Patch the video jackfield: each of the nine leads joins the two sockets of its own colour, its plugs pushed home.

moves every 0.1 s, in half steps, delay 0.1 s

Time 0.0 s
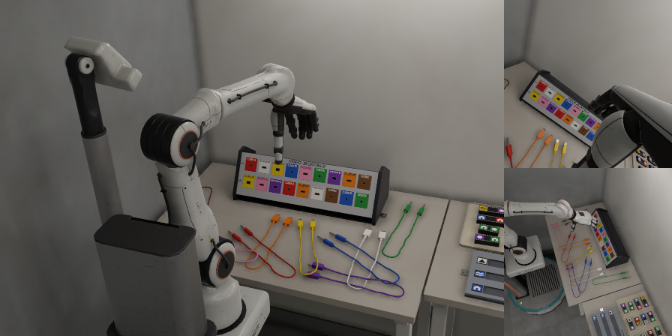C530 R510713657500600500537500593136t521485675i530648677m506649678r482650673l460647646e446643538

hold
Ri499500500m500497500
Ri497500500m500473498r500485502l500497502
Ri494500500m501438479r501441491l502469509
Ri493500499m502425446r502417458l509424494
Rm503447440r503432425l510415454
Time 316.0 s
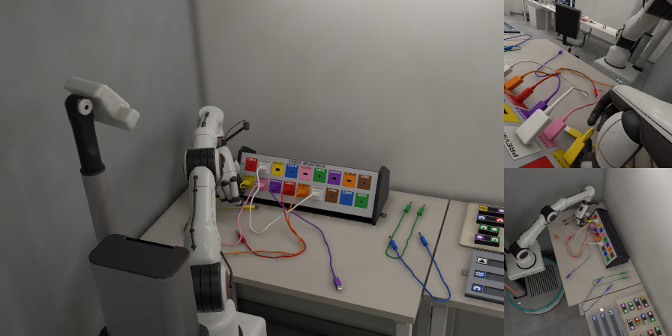C530 R470783696531595501495503400014t524541652i524592656m509562605r486557594l470556585e449710626

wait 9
Rt504490502
hold
hold
hold
hold
R508508494494502500500t501493503i500498500
R505510493491500501500t500498503
R497512490490498503500t500499503
R489516488490494505500t500503501
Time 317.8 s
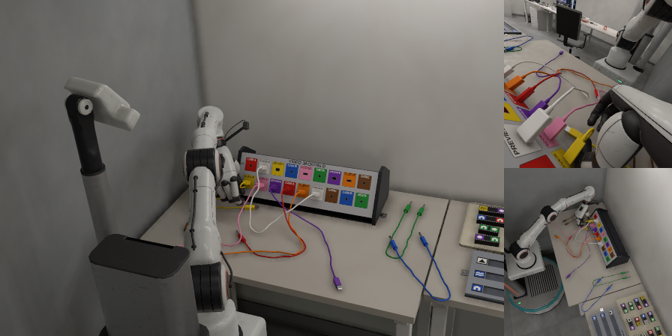C530 R470783696531595501496502400014t525541653i525590657m509562605r486557594l470556585e449710627

R479518488492488506500t500501500i501497499m500500499r500500499
R472516490494484506500t500505498i501493497m500500496r500500496l500500497
R468514493495480507500t501508497i502490496m500499495l501500496
R468518499497478508500t499500501i499503501m500500502r500500501l500500501
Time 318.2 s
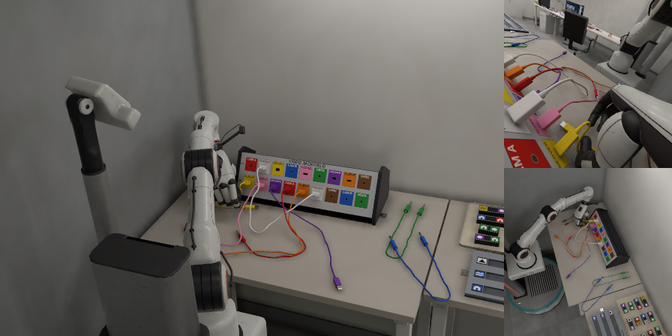C530 R466786695527596498505497400009t525544654i525587655m509562604r486557592l470556584e447711627

R471520503499482510500t500497502m499500503
R475520506499486510500r500500503
R478520507499488508500m500500501
R482522509500490506500l501500500
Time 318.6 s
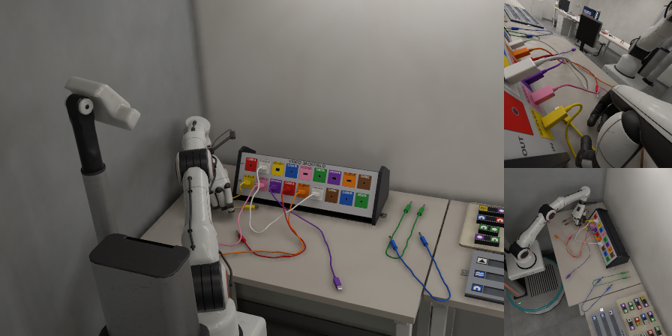C530 R458792696520598500520496402010t525544655i525590656m509561605r486557594l469556585e443711627

R489518507500494506500
R494516504t499499501
R496518501t497497502
R496518501499500502500t497495503
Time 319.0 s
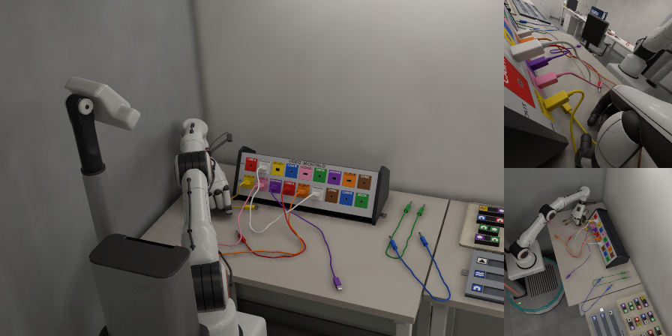C530 R456794697517598501524497403007t527548652i525590655m509561605r486557594l470556585e443713627

R496518499t497495503i500501501
Rt498499501i500498500m500500498r500500498l500500498
Rt498502500i500495499m500499495r500500496l500500496
Rt499504500i501493499r500500496l501500496
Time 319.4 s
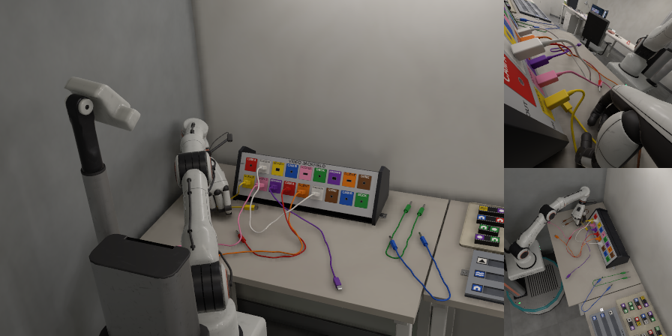C530 R455794698517599502524498403005t527549651i525590654m509561605r486557593l470556584e443713627

Rt498504500i501494499m500500495r500500496l501501496
Rt498505500i501495499m500500495r500500496l501501496
Rt498505501i500496500m500500496r500500496
Rt498505501i500496500m500500496r500501496l500501497
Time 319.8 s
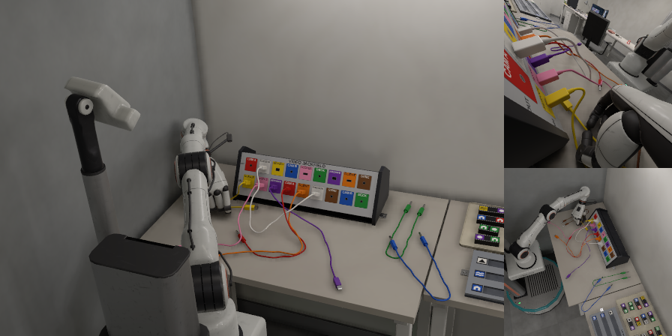C530 R455795698516599502524498403000t527553650i526581652m509561597r486557587l470557578e443713628

Rt498505501i500497500m500500496r499501496l500501497
Rt499505501i501496500m500500496r499501496l500501497
Rm500501497r499501497l500501497
Rt499505500i500496499m500502498r500502498l500501498
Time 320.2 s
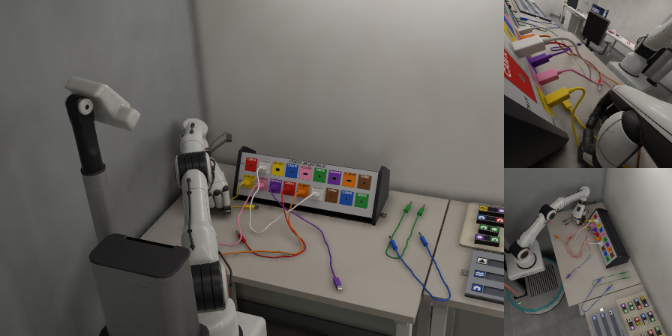C530 R455794698516599502524498403000t527557650i527578653m509561592r486558582l470558574e443713627

Ri500496499m500502498r500502498
Rt499505500m500502498l500501499
Rr499502499
R501510492i501495499
R500504489497500501500t499506499
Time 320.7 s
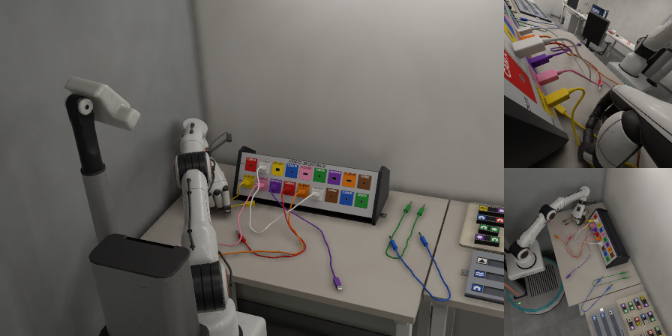C530 R455794698516599502524498403000t526558651i527577654m509564589r486561580l469560572e442713627

R496492486501500503500
R492476480505500504500t499507498i501494497
R487456476509502505500i501493497
R485444471513502507500t499507498
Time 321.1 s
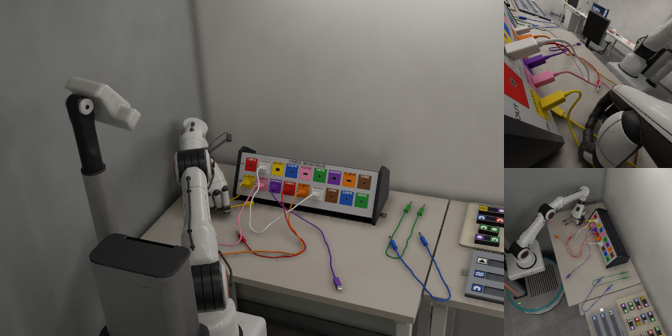C530 R454791696514599504524500403000t526559652i527578655m509564589r485561580l469560572e443704623

R486438468513504507500
R487432466511506506500t500508497i502492496
R487430464508506503500i502491496
R490428463504508499500
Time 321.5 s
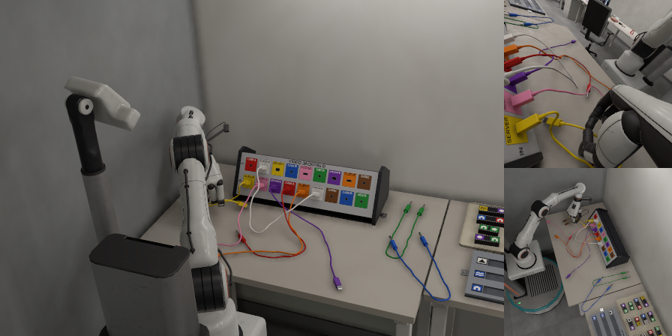C530 R450779690511599512521510403000t526559653i527578656m509564589r485561580l469560572e443692613

R494428464503510499500t499508496
R499428466501510498500i501490495
R504428465498512495500
R506430466496512492500t500509496
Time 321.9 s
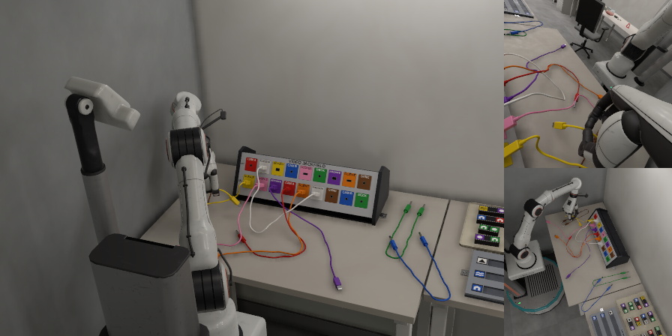C530 R449764683512598515516513402000t526559654i527577657m509564589r485561580l469560572e444682604

R507436468496512492500
R505450474496510494500
R504466482496506494500
R504480489497504497500
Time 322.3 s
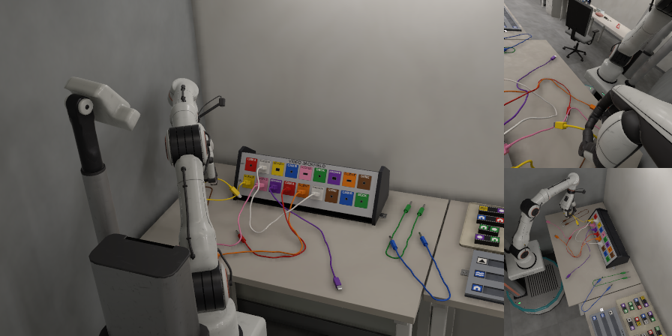C530 R450749676518598512508511401000t526559654i526577657m509564589r485561580l469560572e444678598

hold
R503496497
hold
hold
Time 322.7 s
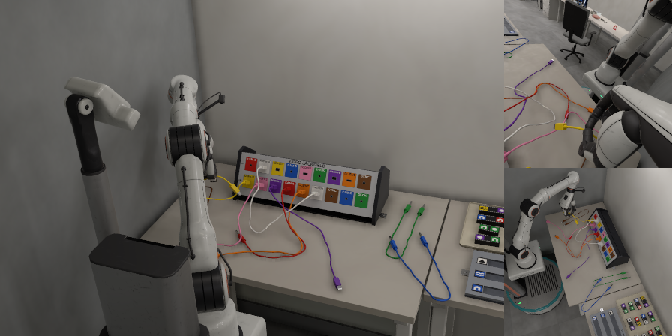C530 R450748675519598511507510401000t526559654i526577657m509564589r485561580l469560572e445678599

hold
Rt499506497i501493496r500501499
R501500496t499504498i501495497
hold
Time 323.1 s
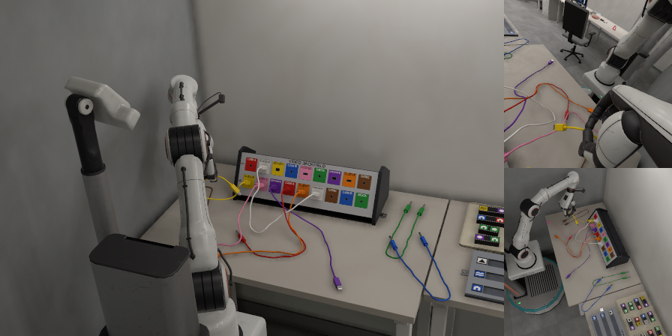C530 R450748675519598511507510401000t526559654i526577657m509564589r485561580l469560572e444679599

R501498496
hold
hold
hold
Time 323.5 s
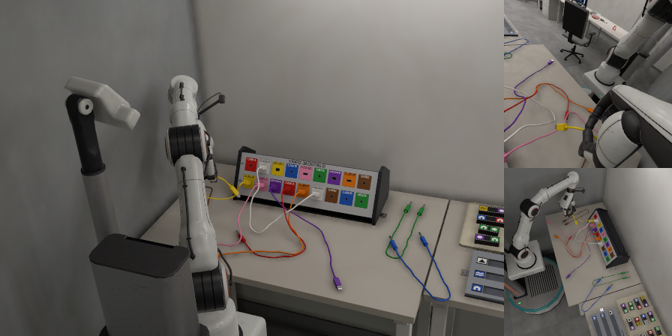C530 R450748675519598511507510401000t526559654i526577657m509564589r486562579l469560572e445678598

hold
hold
hold
hold
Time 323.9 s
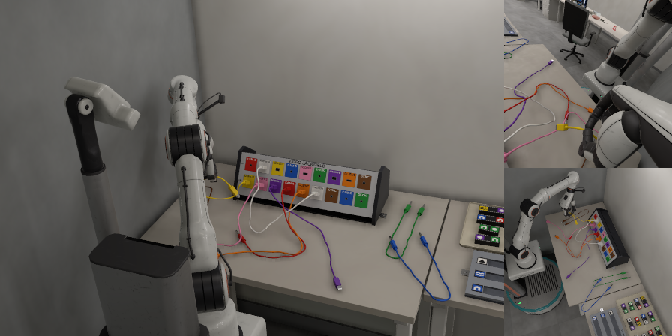C530 R450748675519598511507510401000t526559654i526577657m509564589r486562579l469560572e445678598

hold
R501498496
R507500487
R514502477498502499500
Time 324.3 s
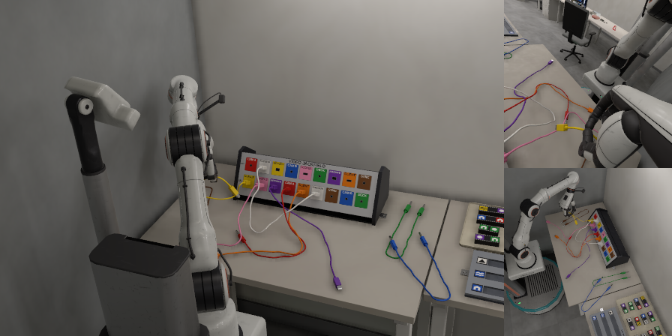C530 R450748675519598511507510401000t526559654i526577657m509564589r486562579l469560572e445678598

R524506462496504499500
R534512446494506500500
R542514430494508500500
R547516421494510500500t499505497i501494496
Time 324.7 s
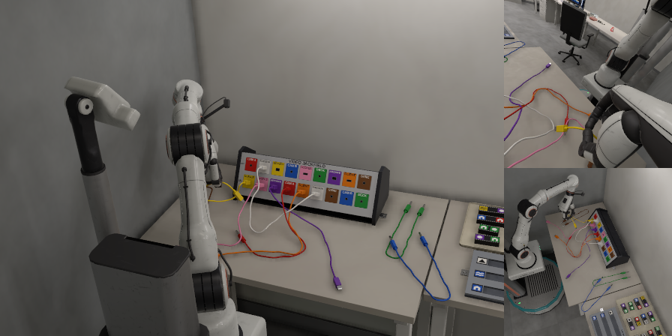C530 R455750667520598508504507400000t526559654i526577657m509564589r486562579l469560572e447675593

R550516418492510499500t500507497i502493496
R551518420492510499500t500508496i502492495
R555520422492510499500i502491495
R555522422491510501500t500509495i502490494
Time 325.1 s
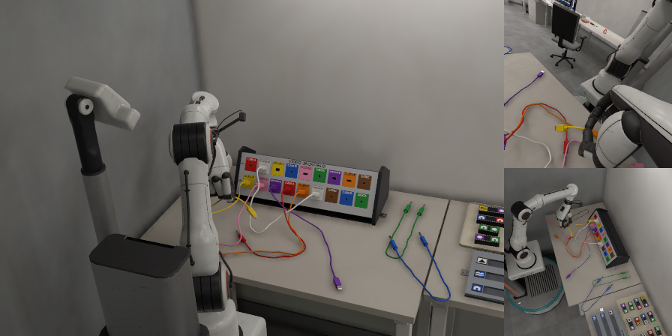C530 R468755648521598502497503400000t526559654i527578657m509564589r486562579l469560572e452668579

R556524424494512500500
R557526429494512500500
R557528427494512500500
R554528432494510500500
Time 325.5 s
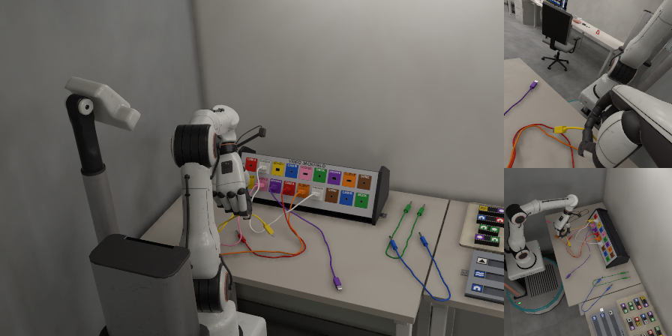C530 R479760634520598497489500401000t527559654i527577657m509564589r486562579l469560572e454666572

R547534438494510498500
R537540449496508499500
R529546459498506499500
R519548471498504499500
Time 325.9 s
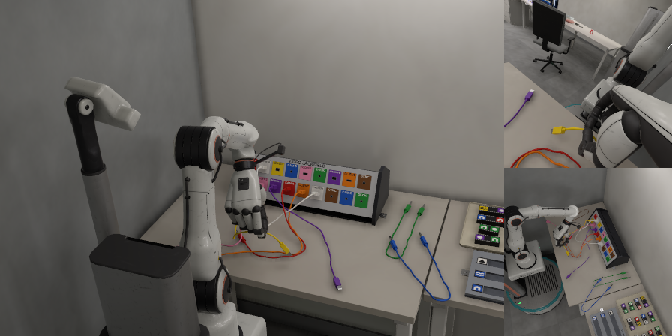C530 R489768621520598493482497402000t527559654i527577657m509564589r486562579l469560572e456664567

R509552480498504499500
R503552486
R499548491
R493546495
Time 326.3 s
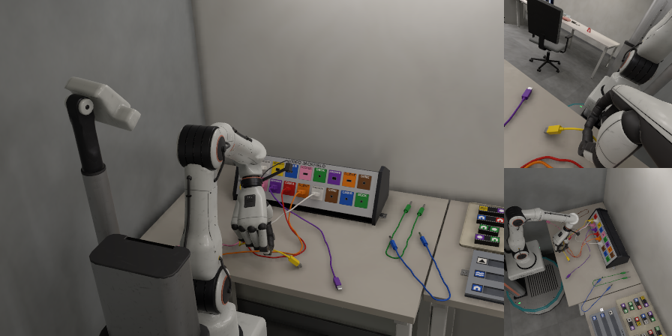C530 R492781616520598491479495402000t527559654i527577657m509564589r486562579l469560572e458666572

R492540497
R492536497
R494528498502500501500
R496520499
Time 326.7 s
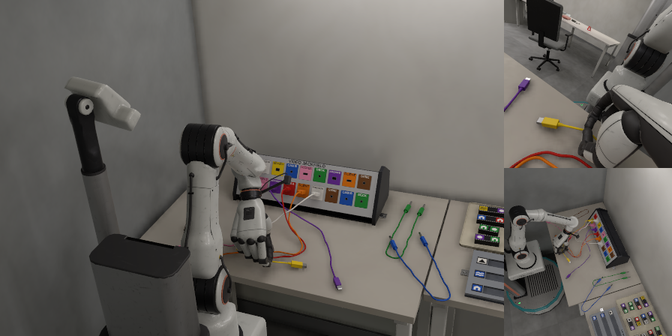C530 R490789615520598491479495402000t527559654i527577657m509564589r486562579l469560572e459667575

R496512499
R498506499t499508496i500491495
R501502498t499505498i500494497
R501500498t499503498i500495497
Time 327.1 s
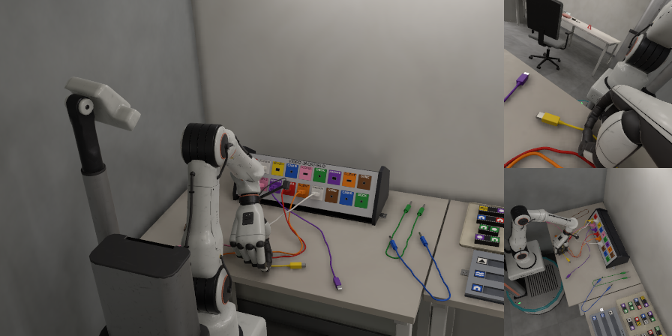C530 R490792616520598492479496402000t526559654i527578657m509564589r486562579l469560572e459667577

Rt499504498
hold
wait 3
R498500499
hold
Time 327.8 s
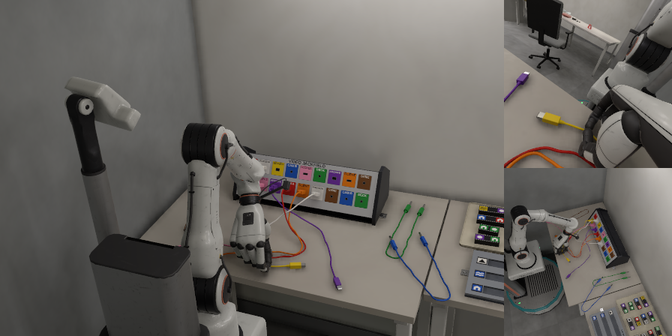C530 R490793615520598492479496402000t526559654i526578657m509564589r486562579l469560572e459667577

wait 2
Rt499502499i501497498m500500501r500499501l501499501
Rt499494500i500504499m500501505r500499502l502497504
Rt499486500i499511499m500498512r500498507l501498507
Rt499484501i498513500m500498509r500498508l501498507
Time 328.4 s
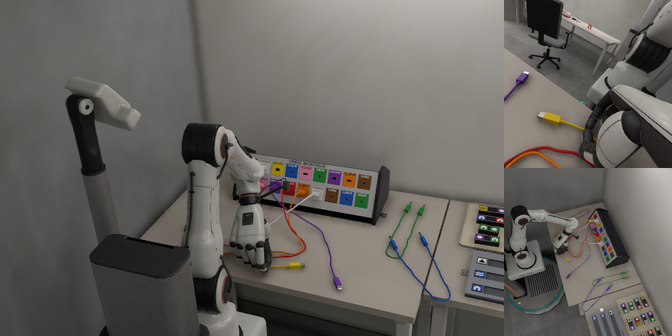C530 R489793616520598492479496402000t525553654i526582656m509563595r486560583l470557576e459667577

Rm500499505
Rt500495500m499500503l500500502
Rr500500503l500500502
Rm500500503l500500502
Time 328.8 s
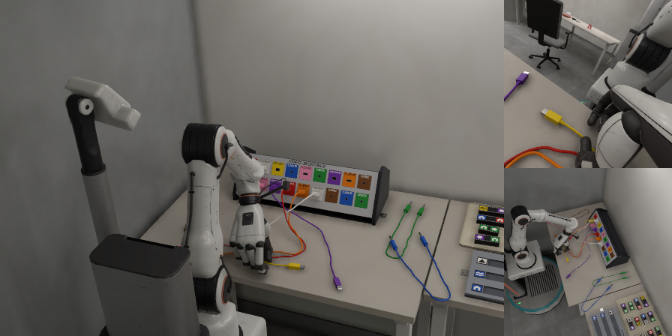C530 R489793616520598492479496402013t524542655i525591656m509562601r486559589l469556581e459667577

Rm500500503r500500503l501500502
Rm500500503r500500502l501500502
Rr500499502
Rl500499502
Rm500500501r500499501
hold
R501498498l501500500
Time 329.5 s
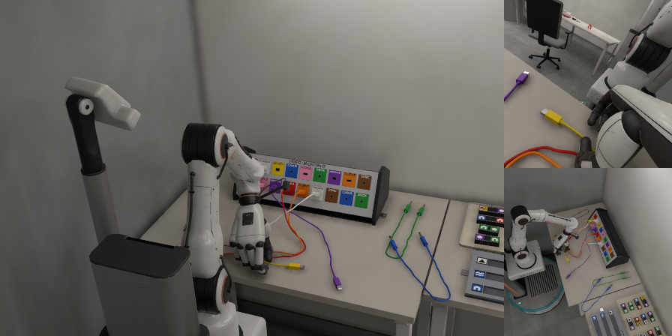C530 R489793616520598492479496402014t525541655i524591656m509561605r486557593l469555585e459667577

R501496498
R500496500
R500496500
R501496498
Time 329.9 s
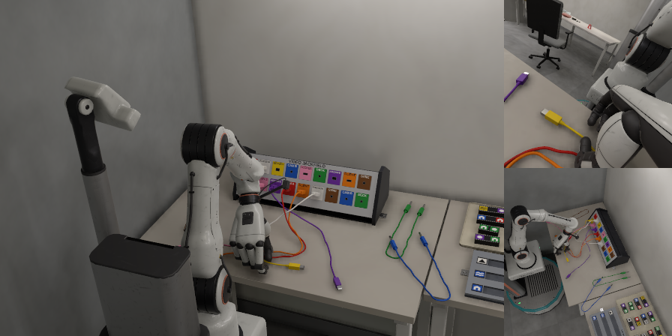C530 R489792616520598492479496402014t525541655i524591656m509561605r486557593l470555585e459667577

R501496498
R501494498
R500488500
R500478500
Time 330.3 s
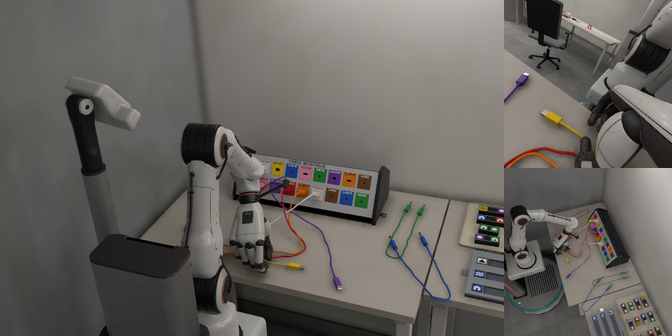C530 R489791616520598492479496402014t525541655i524591656m509561605r486557593l470555585e459667576

R502466501
R502460501
R500458500
R500464500
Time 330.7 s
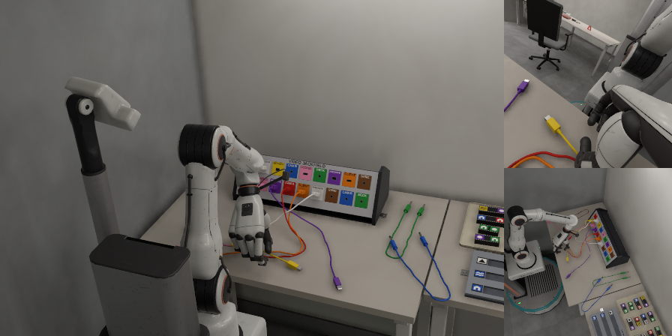C530 R489782616520598492479496402013t525542655i524591656m509561605r486557593l470555585e457665571

R500478500
R500488500
hold
hold
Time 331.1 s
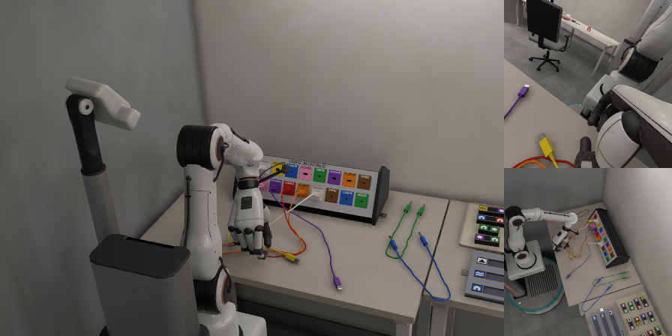C530 R489779616520598492479496402013t525542655i524591656m509561605r486557593l470555585e457665570

hold
R505492510t500501500
R513482524498500499500
R522470546497502501500
R531460568497502501500
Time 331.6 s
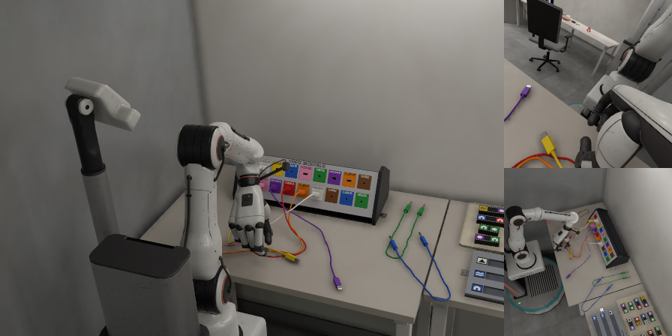C530 R490777619520598491479496402013t525542654i524591656m509561605r486557593l470555585e457666571

R541456589498500499500
R547456601
R550462606501498498500
R551470609
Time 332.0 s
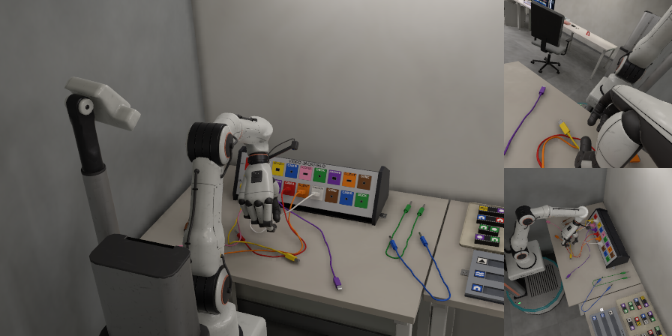C530 R498768637519598489479494403013t525542654i524591656m509561605r486557593l470555585e462671585

R550480606503494497500
R548490598503488497500
R537494570501476496500
R526496547499462496500
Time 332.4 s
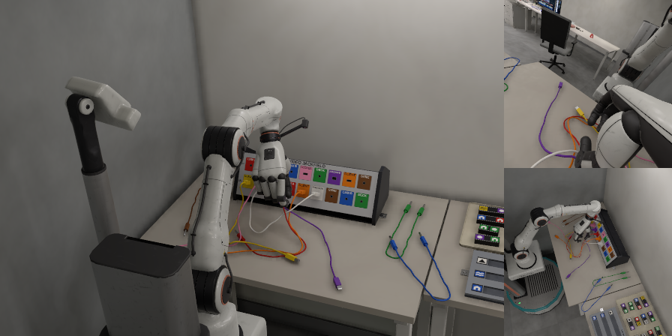C530 R510763662520598490484493401013t525542654i524591656m509561605r486557593l470555585e468685605

R514496520499444497500
R504496499497430497500
R498494489495426496500
R496494486492424497500
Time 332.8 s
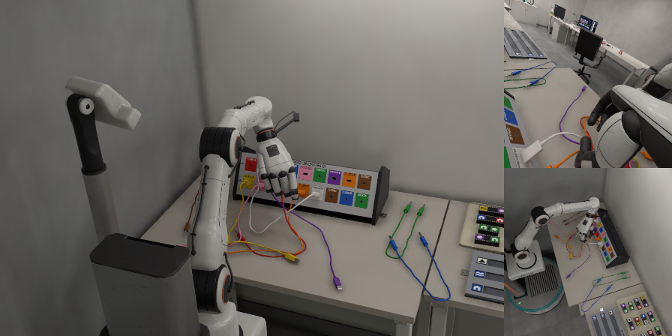C530 R512763666524597497527490404013t525542654i524591656m509561605r486557593l470555585e461679598

R499494485492424497500
R498496482493424495500
R496498482493424495500
R496498482493426495500
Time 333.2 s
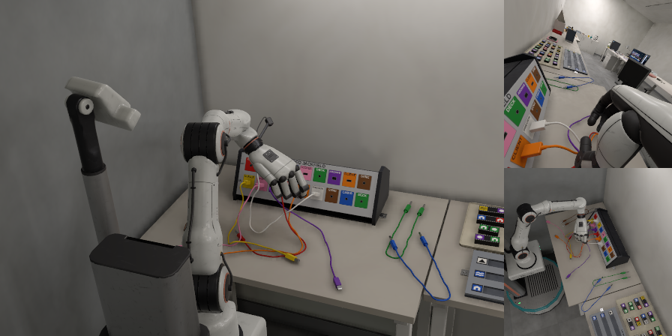C530 R512762664525597504570485430013t525542654i524591656m509561605r486557593l470555585e456670584

R498498480493424495500
R498498480494424494500
R497500480493424491500
R495502479493426489500
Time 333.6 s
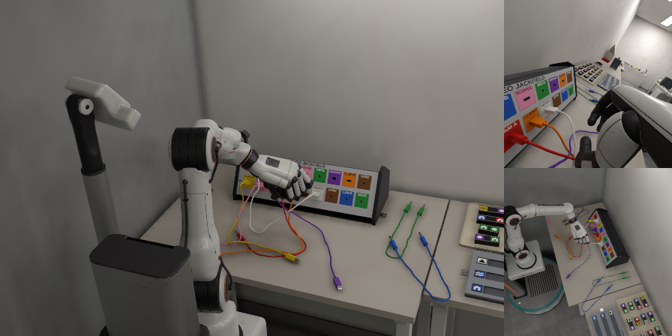C530 R512762661524596513596479480013t525542654i524591656m509561605r486557593l470555585e453663562

R495502479494426487500
R497504480492426487500
R497506480489428488500
R495506479489432488500
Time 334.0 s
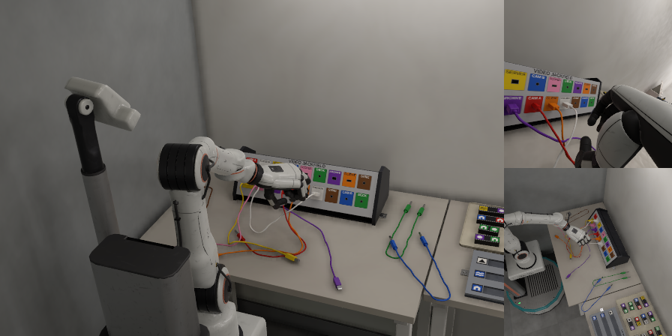C530 R512763657523595520586470542013t525542654i524591656m509561605r486557593l470555585e448663536

R494504481493448491500
R496504486495466496500
R499504491496474501500
R500504489496474501500
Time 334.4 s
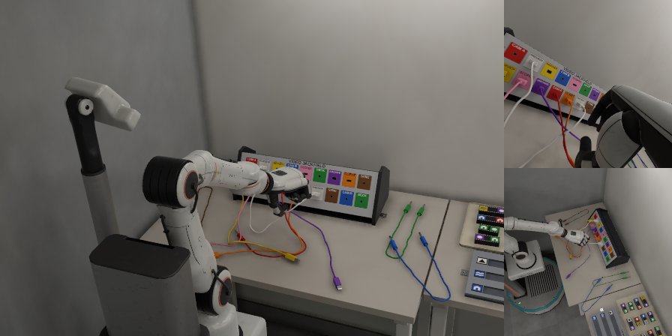C530 R511764654522595522566469569013t525542654i524591656m509561605r486557593l470555585e444664530

R500502489496476499500
R500500494498484499500
R501500498499492502500
R503500499
